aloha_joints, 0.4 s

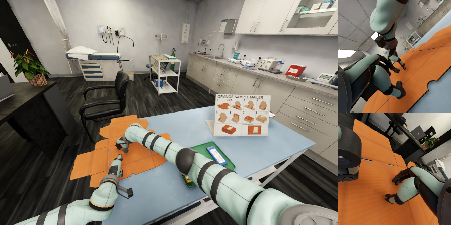R joints 67 10 -40 46 65 -60 8, 641 20 14, 0 0 -100, 73 69 0, 37, tips 12 16 104, 17 66 105, 4 66 105. L joints 56 38 -78 109 3 -82 120, 521 31 46, 54 -16 -82, -82 14 -56, 25, tips 13 -13 91, 13 -66 92, 5 -36 63. Torso joints 224. Base. Head -23 26. Camera 154 -36 587, 75 -35 -56, -38 -92 6
[0.974, 0.660, -1.357, 1.901, 0.052, -1.423, 2.091, 0.31, 0.013, -0.013, 0.091, 0.013, -0.066, 0.092, 0.005, -0.036, 0.063, 1.176, 0.170, -0.695, 0.797, 1.137, -1.055, 0.137, 0.46, 0.012, 0.016, 0.104, 0.017, 0.066, 0.105, 0.004, 0.066, 0.105, 0.224, 0.000, 0.000, 0.000, -0.397, 0.462]

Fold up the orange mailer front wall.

[0.903, 0.910, -1.458, 2.078, -0.283, -1.199, 2.205, 0.31, 0.013, -0.013, 0.091, 0.013, -0.066, 0.092, 0.005, -0.036, 0.063, 1.141, 0.167, -0.721, 0.906, 1.080, -1.094, 0.254, 0.55, 0.013, 0.011, 0.104, 0.017, 0.067, 0.105, 0.004, 0.068, 0.105, 0.225, 0.000, 0.000, 0.000, -0.395, 0.462]
